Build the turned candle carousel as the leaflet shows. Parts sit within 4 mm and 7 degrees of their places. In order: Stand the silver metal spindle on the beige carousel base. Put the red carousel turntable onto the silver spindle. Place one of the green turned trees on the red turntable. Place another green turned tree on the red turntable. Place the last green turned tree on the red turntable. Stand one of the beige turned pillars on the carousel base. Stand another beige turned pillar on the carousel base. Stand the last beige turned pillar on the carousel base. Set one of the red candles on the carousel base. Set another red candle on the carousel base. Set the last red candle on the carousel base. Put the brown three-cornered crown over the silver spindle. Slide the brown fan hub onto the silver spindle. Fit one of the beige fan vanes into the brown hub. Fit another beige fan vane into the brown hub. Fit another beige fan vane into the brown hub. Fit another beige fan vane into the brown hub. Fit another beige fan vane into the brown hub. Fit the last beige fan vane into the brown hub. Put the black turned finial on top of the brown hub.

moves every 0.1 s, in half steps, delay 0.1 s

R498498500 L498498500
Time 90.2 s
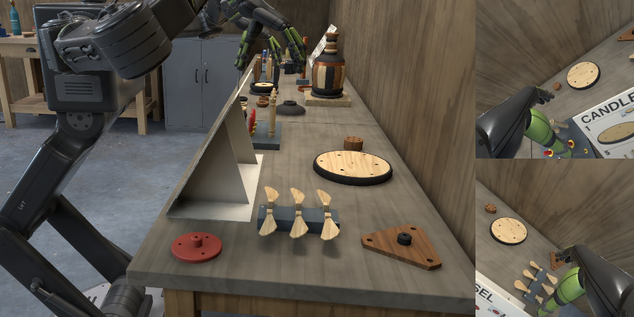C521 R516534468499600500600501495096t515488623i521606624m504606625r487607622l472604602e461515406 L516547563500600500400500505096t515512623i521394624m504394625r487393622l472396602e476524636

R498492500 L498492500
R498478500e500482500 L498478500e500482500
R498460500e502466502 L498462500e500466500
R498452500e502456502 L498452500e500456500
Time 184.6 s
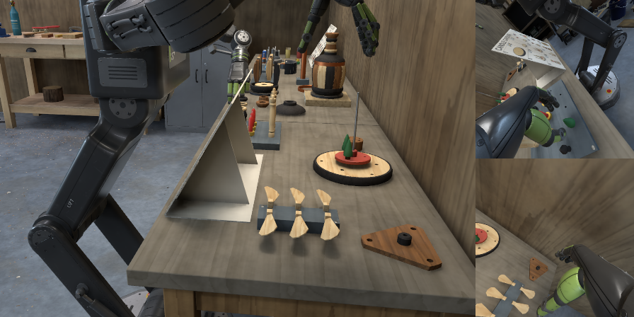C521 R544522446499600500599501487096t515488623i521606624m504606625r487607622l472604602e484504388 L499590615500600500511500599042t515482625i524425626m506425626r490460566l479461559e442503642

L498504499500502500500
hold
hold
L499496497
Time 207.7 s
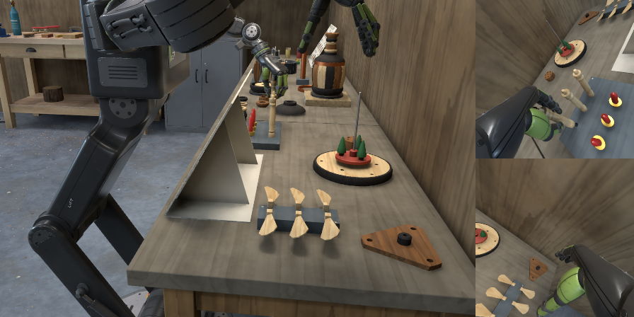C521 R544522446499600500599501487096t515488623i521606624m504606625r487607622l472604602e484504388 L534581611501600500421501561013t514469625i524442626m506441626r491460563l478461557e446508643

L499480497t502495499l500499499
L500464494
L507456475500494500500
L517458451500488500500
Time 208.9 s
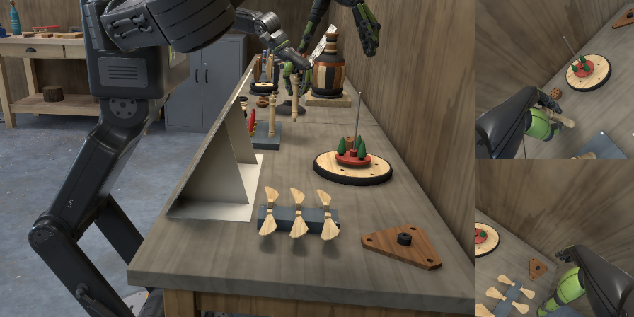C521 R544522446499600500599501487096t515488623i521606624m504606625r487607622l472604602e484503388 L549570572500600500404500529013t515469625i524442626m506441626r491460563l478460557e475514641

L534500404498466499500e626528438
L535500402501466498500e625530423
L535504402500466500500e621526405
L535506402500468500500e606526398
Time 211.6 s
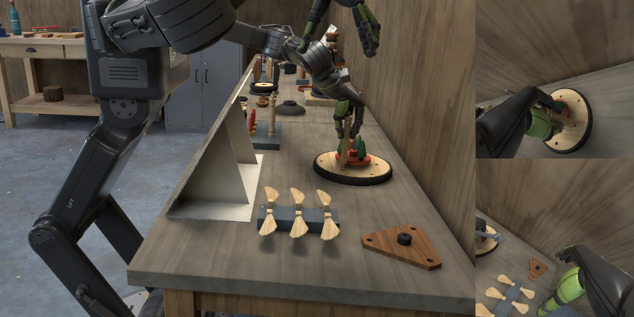C521 R544522445499600500599501487096t515488623i521606624m504606625r487607622l472604602e484503388 L572584511500600499406500465013t515469625i524442626m506441626r491460563l478460557e532534579

L497508503
L499508502
L499512504
L497512503499500497500
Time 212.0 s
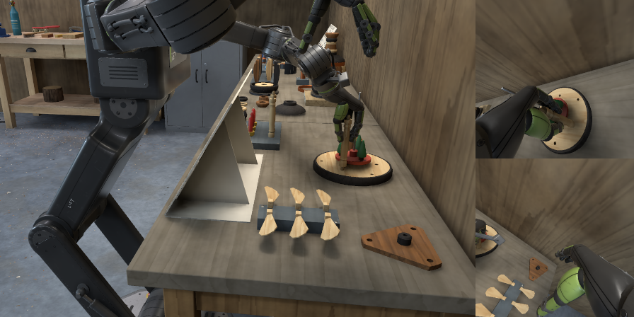C521 R544522445499600500599501487096t515488623i521606624m504606625r487607622l472604602e484503388 L572586511501600499406500465013t515469625i524442626m506441626r491460563l478460557e532534579

L496512505497500497500
L496512505
Lt500495499
hold
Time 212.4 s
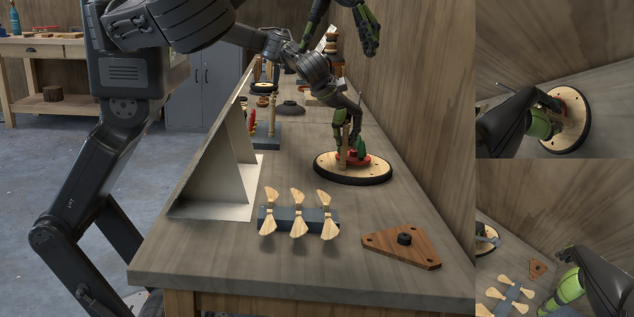C521 R544522445499600500599501487096t515488623i521606624m504606625r487607622l472604602e484503388 L572589512502600498406501465013t515469625i524442626m506441626r491460563l478460557e531536580

hold
Lt500498499i500502499m500501499
Lt501500500i500500501m500501500
Lt500502500i500498500m500498500
Lt500504500i500496500m500495500
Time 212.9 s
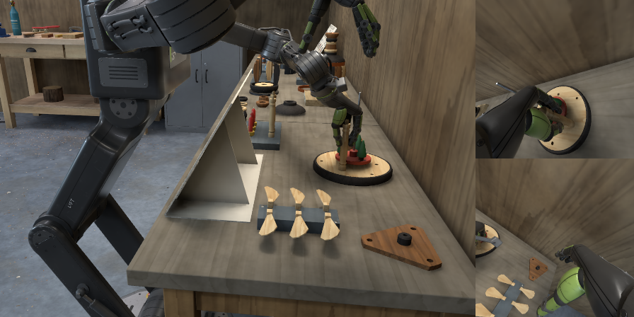C521 R544522445499600500599501487096t515488623i521606624m504606625r487607622l472604602e484503388 L572589512502600498406501465014t515470625i524441627m506441626r491460563l478460557e531536580

Lt500510500i499490499m500488500r500500501l500500501
Lt500508500i499488499r500500502
Lt500503500i500492499l500500502
Lr500500502
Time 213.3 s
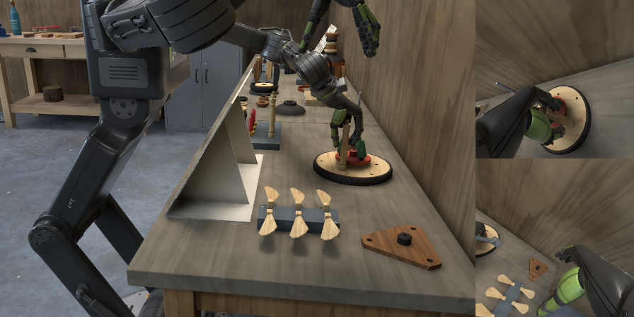C521 R544522445499600500599501487096t515488623i521606624m504606625r487607622l472604602e484503388 L572589512502600498406501465033t515479625i523431626m506430626r491460564l478460557e531536580

Ll501501502
Lm500501500
L497492501i500501500
L497482501
L499470504
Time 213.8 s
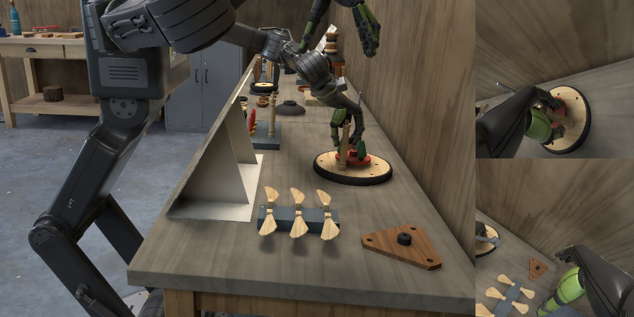C521 R544522445499600500599501487096t515488623i521606624m504606625r487607622l472604602e484503388 L572588511502600498406501465032t515477625i524429626m506430626r491460566l479461560e531536580

L499458504
L497446501
L497436501e509466499
L497440501
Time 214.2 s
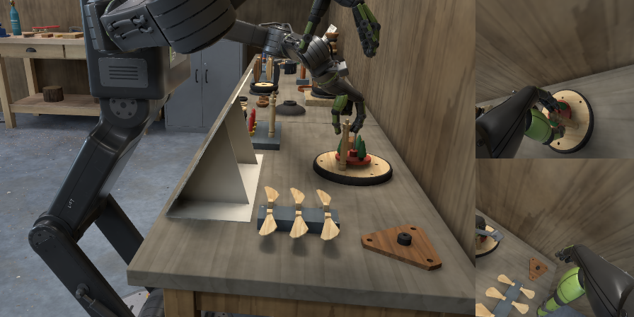C521 R544522445499600500599501487096t515488623i521606624m504606625r487607622l472604602e484503388 L572579511502600498406501465032t515477625i524430626m506430626r491460566l479461560e532533580

L499450502
L499468502
hold
hold
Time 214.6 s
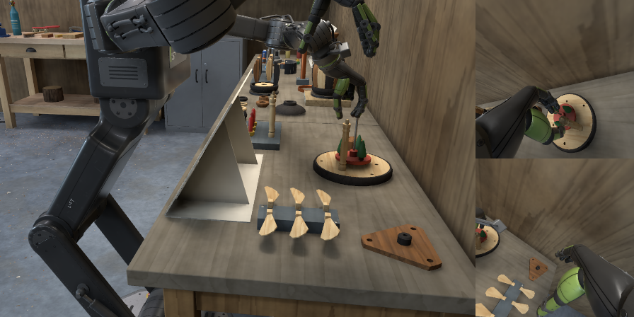C521 R544522445499600500599501487096t515488623i521606624m504606625r487607622l472604602e484503388 L572570511502600498406501465032t515477625i524430626m506430626r491460566l479461560e533527580

L497498501
hold
L497488503t500502500i500497500m500497500
L499474504
L497458508498502499500
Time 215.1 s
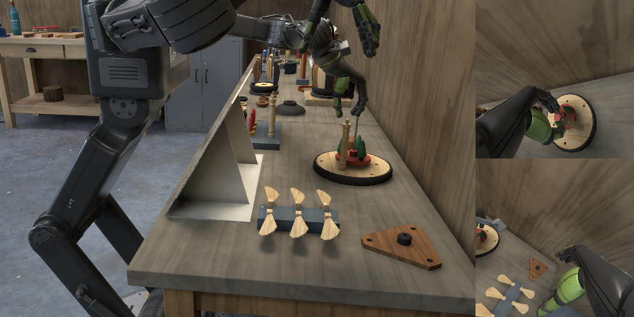C521 R544522445499600500599501487096t515488623i521606624m504606625r487607622l472604602e484503388 L572568512502600498406501465034t515478625i524429626m506429626r491460566l479461560e533527580

L493448514500506500500
L484448535500512500500
L470454561500522500500e482474576
L462464582500528500500e467478599
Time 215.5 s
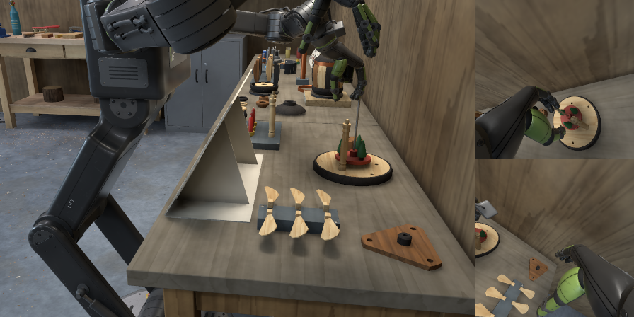C521 R544523445499600500599501487096t515488623i521606624m504606625r487607622l472604602e484503388 L570558516502600497404501472037t515479625i524427626m506427626r491460566l479461560e533523584

L460474588500532500500e455488605
L459484587501532503500e444496605
L460490583501534503500e434494604
L463492580500534500500
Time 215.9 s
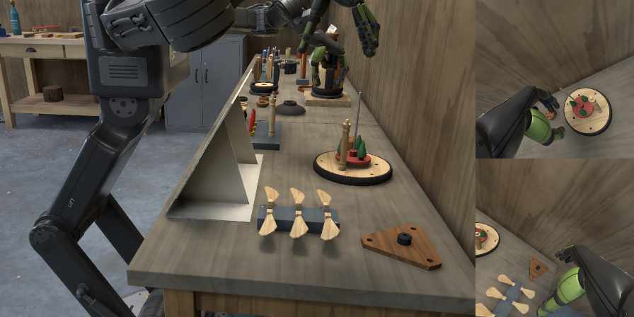C521 R544522446499600500599501487096t515488623i521606624m504606625r487607622l472604602e484503388 L561553535501600498400501495037t515479625i524427626m506427626r491460566l479461560e523519607

L462496578502534501500
L463496576502534501500
L465500577499534502500
L465502575499534502500
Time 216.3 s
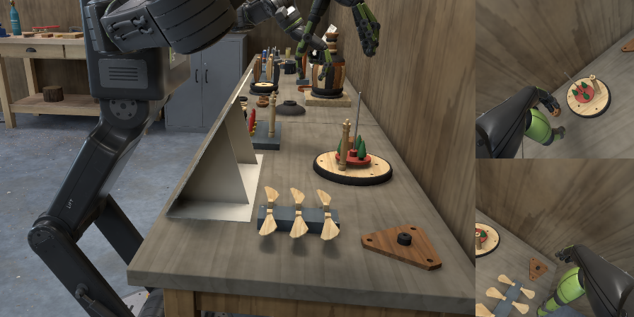C521 R544522446499600500599501487096t515488623i521606624m504606625r487607622l472604602e484504388 L553553552501600499402501522037t515479625i524427626m506427626r491460566l479461560e505518628

L465504575502536501500
L465508575502536501500
L463510574500534500500
L462512578500534500500
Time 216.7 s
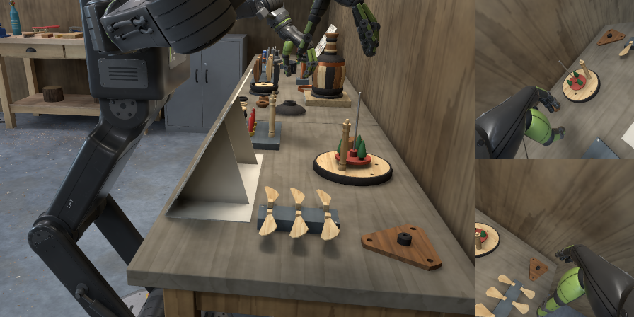C521 R544522446499600500599501487096t515488623i521606624m504606625r487607622l472604602e484504388 L545554569500600499411500546037t515479625i524427626m506427626r491460566l479461560e480515640

L461518580500534500500
L461524580500534500500
L463532580503534499500
L466540573503530499500
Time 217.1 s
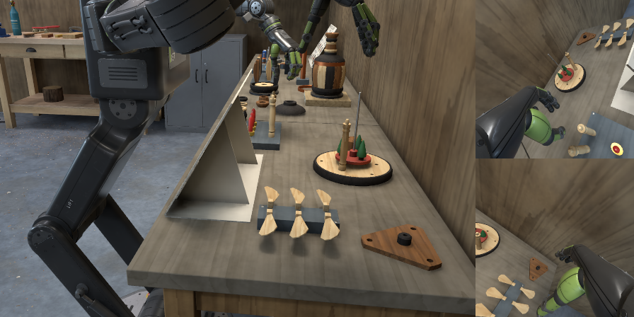C521 R544522446499600500599501487096t515488623i521606624m504606625r487607622l472604602e484504388 L537559586500600499426500567037t515479625i524427626m506427626r491460566l479461560e459509643

L472542554500524500500
L482540534500518500500
L490536516502512501500
L495524507502506501500
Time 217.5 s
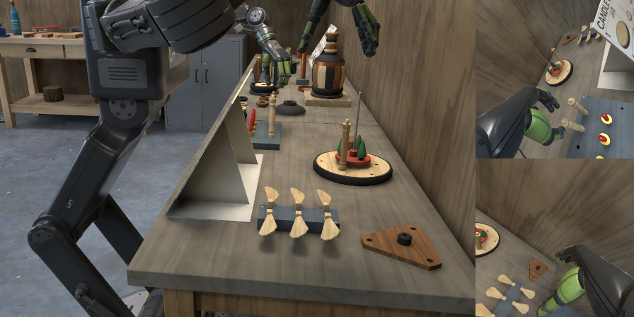C521 R544522446499600500599501487096t515488623i521606624m504606625r487607622l472604602e484504388 L532569597500600499437500578037t515479625i524427626m506427626r491460566l479461560e450506643

hold
L496500499
hold
hold
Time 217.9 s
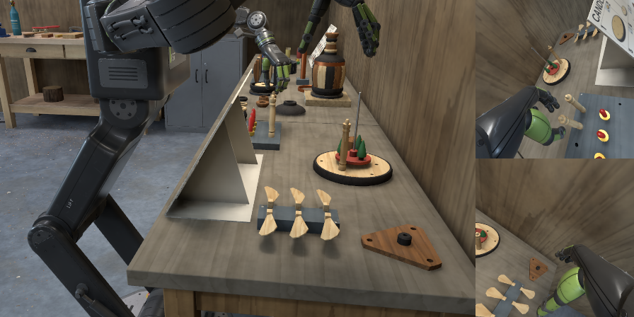C521 R544522446499600500599501487096t515488623i521606624m504606625r487607622l472604602e484504388 L532571597500600500439500579037t515479625i524427626m506427626r491460566l479461560e451506643

hold
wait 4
L499514497
L499530497
L500546500
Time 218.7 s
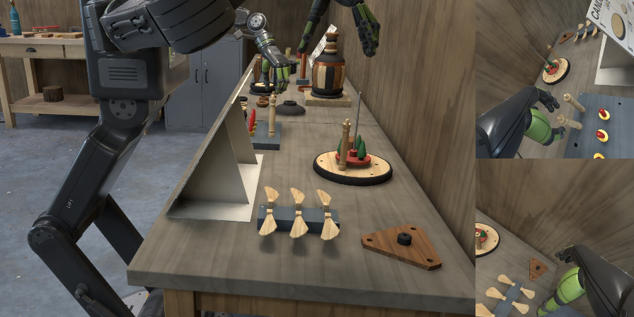C521 R544522446499600500599501487096t515488623i521606624m504606625r487607622l472604602e484504388 L532573597500600500439500579037t515479625i524427626m506427626r491460566l479461560e451507643

L500552500
L500548500
L499538497
L498528499
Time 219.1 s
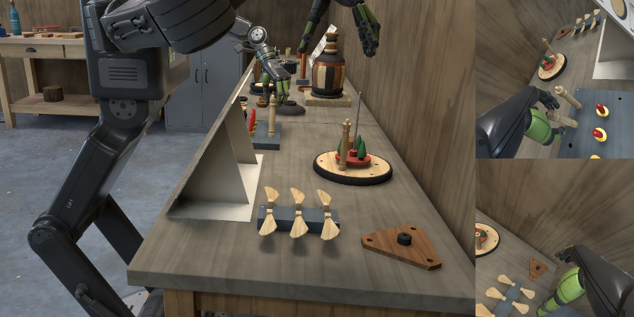C521 R544522446499600500599501487096t515488623i521606624m504606625r487607622l472604602e484504388 L532584597499600500439500579037t515479625i524427626m506427626r491460566l479461560e455508643

L496520499
L496514499
L498510499
hold
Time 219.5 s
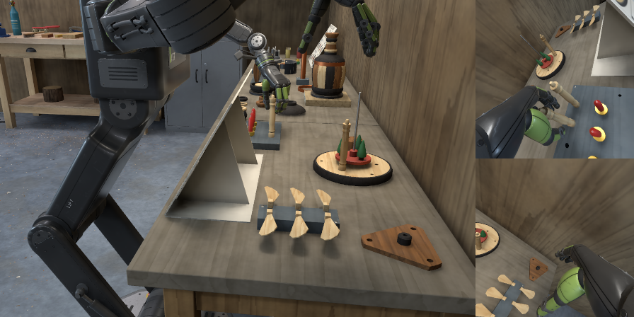C521 R544522446499600500599501487096t515488623i521606624m504606625r487607622l472604602e484504388 L532589597500600500439500579037t515479625i524427626m506427626r491460566l479461560e457508643

hold
hold
Lt500493500i500506500m500506500
hold
Lt500493500i500506500m500506500
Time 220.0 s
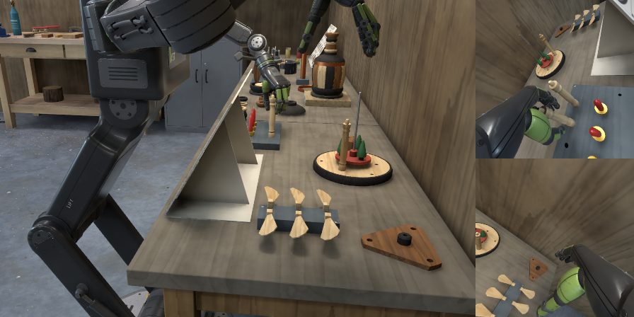C521 R544522446499600500599501487096t515488623i521606624m504606625r487607622l472604602e484504388 L532589597500600500439500579031t515476625i524430626m506430626r491460566l479461560e457508643

Lt500494500i500506500m500506500
Lt500495500i500506500m500506500
Lt500495500i500506500m500506500
Lt500494500i500506500m500506500
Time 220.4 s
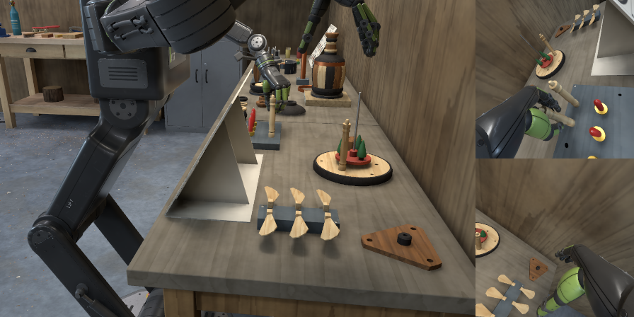C521 R544522446499600500599501487096t515488623i521606624m504606625r487607622l472604602e484504388 L532589597500600500439500579016t515469625i524437626m506437626r491460566l479461560e457508643

Lt500499499i500502499m500506499
Lt500497499i499502499m500502499
Lt500494498i499503499r499500499l500500499
L499496497r499500498l500500498
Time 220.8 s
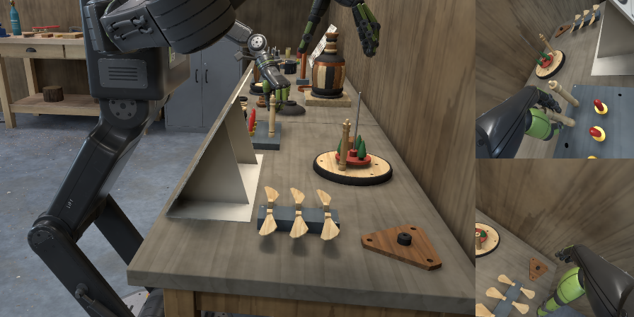C521 R544522446499600500599501487096t515488623i521606624m504606625r487607622l472604602e484504388 L532589597500600500439500579013t515469625i524439625m506441626r491460566l479461560e457508643

L499488497
L496478499m500502499r500499498l500500498
L496470499
L499466497
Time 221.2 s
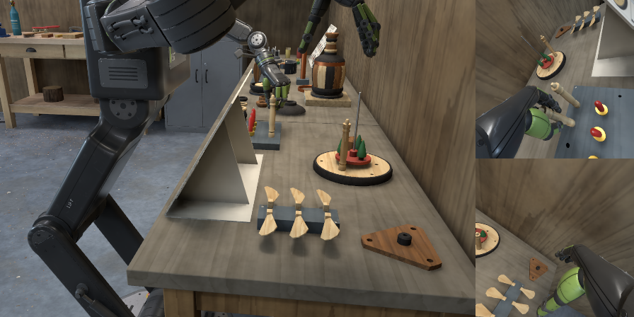C521 R544522446499600500599501487096t515488623i521606624m504606625r487607622l472604602e484504388 L532587597500600500439500579013t515468625i524439626m506440626r490460563l479461557e456508643

L498466499
L498474499
L496486499
hold
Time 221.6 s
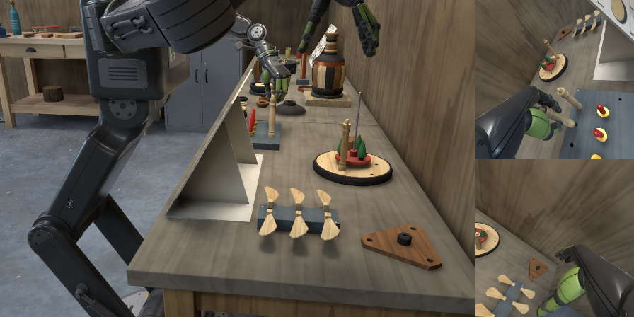C521 R544522446499600500599501487096t515488623i521606624m504606625r487607622l472604602e484504388 L532581597500600500439500579013t515468625i524439626m506440626r490459563l478461557e454507643

hold
hold
L506484496500502500500
L518470491
L540462482500504500500
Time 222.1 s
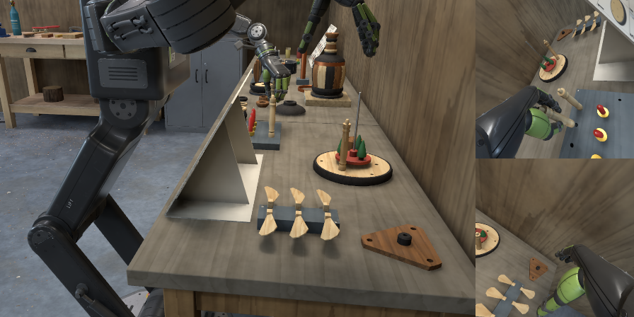C521 R544522446499600500599501487096t515488623i521606624m504606625r487607622l472604602e484504388 L533580597500600500439500579013t515468625i524439626m506440626r490459563l478461557e454507643

L562464473500504500500
L580468465500506500500
L586474460501508498500
L588478455501508498500e596528481
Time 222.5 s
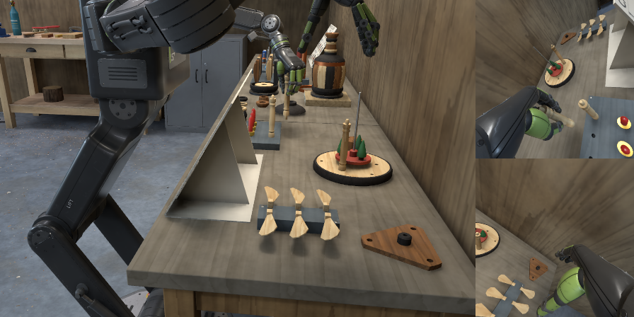C521 R544522446499600500599501487096t515488623i521606624m504606625r487607622l472604602e484504388 L546573592499600500442500581013t515468625i524439626m506440626r490459563l478461557e466512643

L587482452500508500500e599518473
L584486447500508500500
L580490441501508498500
L575492433501508498500
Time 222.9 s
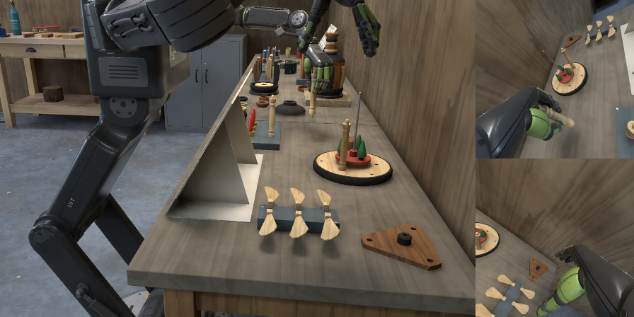C521 R544522446499600500599501487096t515488623i521606624m504606625r487607622l472604602e484503388 L566569582499600500447500585013t515468625i524439626m506440626r490459563l478461557e488517637

L570492427499508497500
L561496422498510499500
L555500416500510500500e573504437
L548502411501508498500
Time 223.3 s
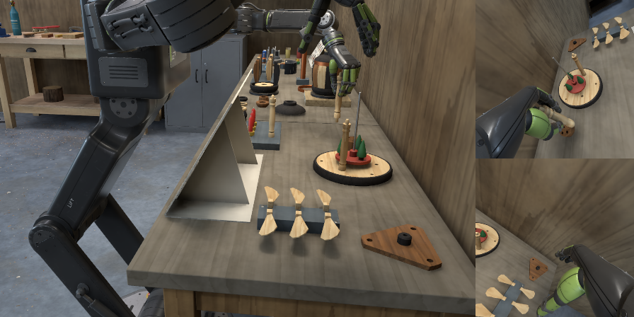C521 R544522446499600500599501487096t515488623i521606624m504606625r487607622l472604602e484503388 L582568567499600499453501588013t515468625i524439626m506440626r490459563l478461557e507520625

L543504409501508498500t502495499r500500499
L536506404501508498500
L530510402499508497500
L526516403498508499500
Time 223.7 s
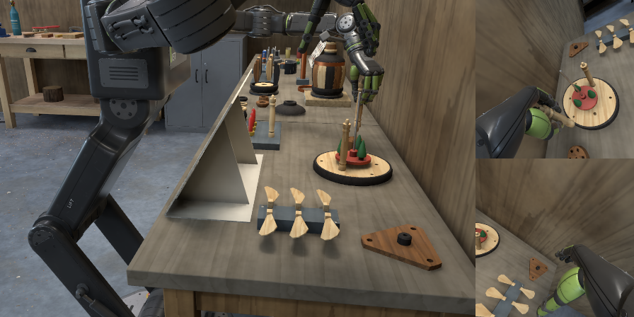C521 R544522446499600500599501487096t515488623i521606624m504606625r487607622l472604602e484504388 L592570547499600500459500591013t516468625i524439626m506440625r490459562l478461557e521522610

L522522408500506500500e539508420
L515524421501506498500e532506428
L512526436
L505528462498502499500
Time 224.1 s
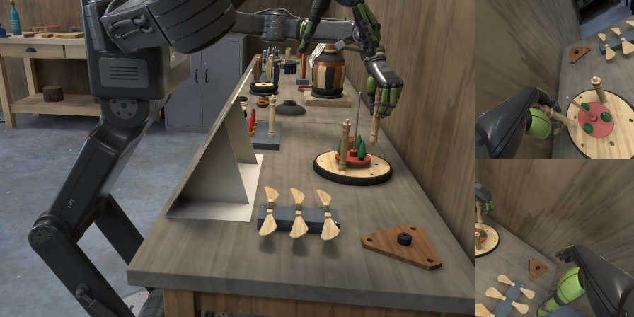C521 R544522446499600500599501487096t515488623i521606624m504606625r487607622l472604602e484503388 L598575527499600499464500593013t516468625i524439626m506440625r490459562l478461557e530523594

L503524480498502499500t499495499
L500514494
hold
hold
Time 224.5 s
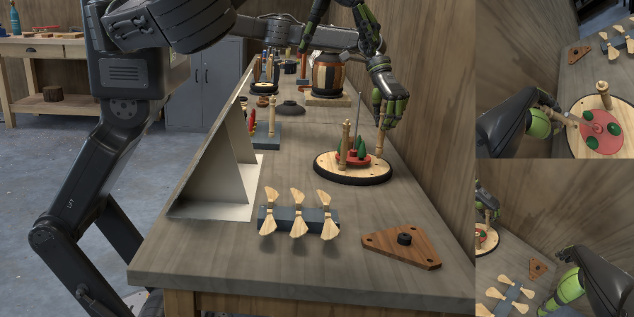C521 R544522446499600500599501487096t515488623i521606624m504606625r487607622l472604602e484504388 L599580521499600499466501594013t515468625i524439626m506440625r490459562l478461557e532527588

hold
hold
L497498503
hold
L497498503
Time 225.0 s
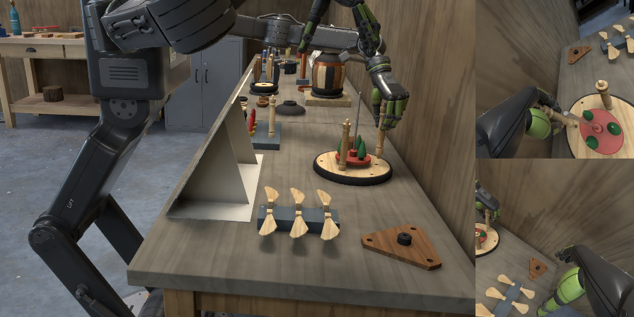C521 R544522445499600500599501487096t515488623i521606624m504606625r487607622l472604602e484504388 L599580521499600499465501594013t515468625i524439626m506440625r490459562l478461557e532527588

hold
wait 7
L497504503
L496512505
L498514506
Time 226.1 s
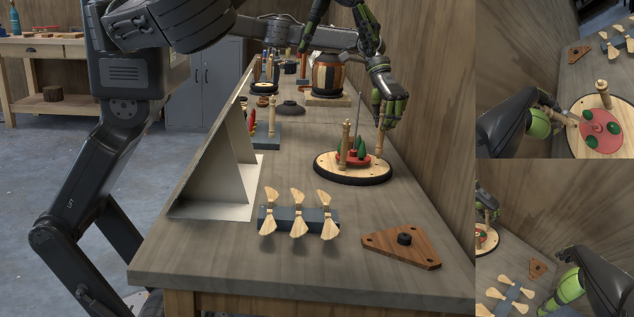C521 R544522446499600500599501487096t515488623i521606624m504606625r487607622l472604602e484504388 L599581521499600499466501594013t515468625i524439626m506440625r490459562l478461557e531527588

L499512504
L498510499
L498508499
L497508501
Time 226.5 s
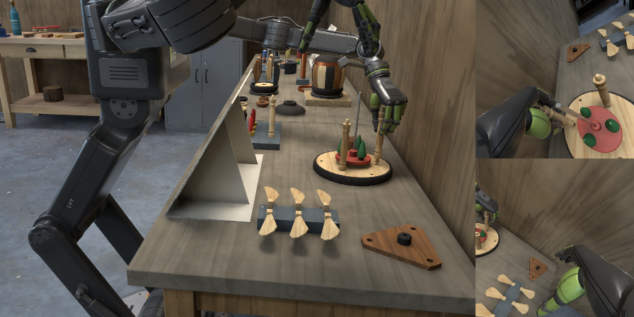C521 R544522446499600500599501487096t515488623i521606624m504606625r487607622l472604602e484504388 L599584522499600499466501594013t515468625i524439626m506440625r490459562l478461557e531529588

L497510503
L499510502
L501512503499500502500
L501512503499500504500t501495499
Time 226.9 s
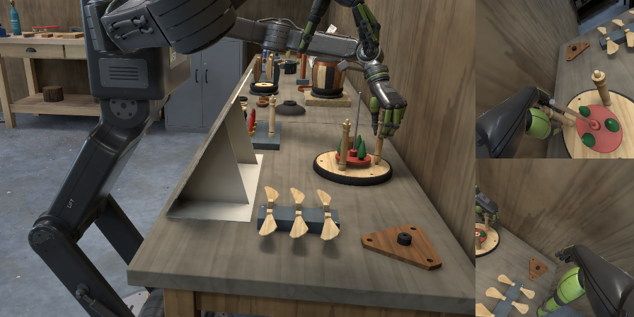C521 R544522446499600500599501487096t515488623i521606624m504606625r487607622l472604602e484504388 L599587522499600499465501594013t515468625i524439626m506440625r490459562l478461557e531530587

L501510503498500506500
L500504500
hold
hold
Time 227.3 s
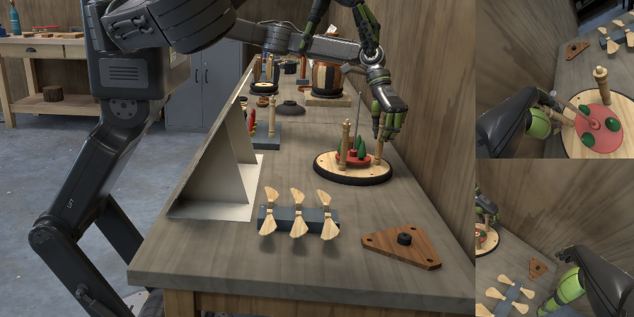C521 R544522446499600500599501487096t515488623i521606624m504606625r487607622l472604602e484504388 L599589522496600498465501594013t515468625i524439626m506440625r490459562l478461557e531531585

Lt501496499i500502499m500501500
Lt500499500i500501500
L497500501t500501500i500499500m500499500
Lt500503500i500497500m500497500
Lt500505500i500495500m500494500
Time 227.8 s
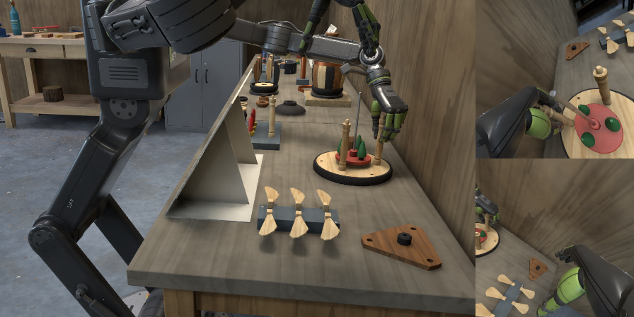C521 R544522446499600500599501487096t515488623i521606624m504606625r487607622l472604602e484504388 L599589522496600498466501594015t515469625i524438626m506440626r490459562l478461557e531531585

Lt500510500i499490500m500490500r500500502l500500501
Lt500507500i499493500l500500502
Lt500504499r500500502
Lr500500502
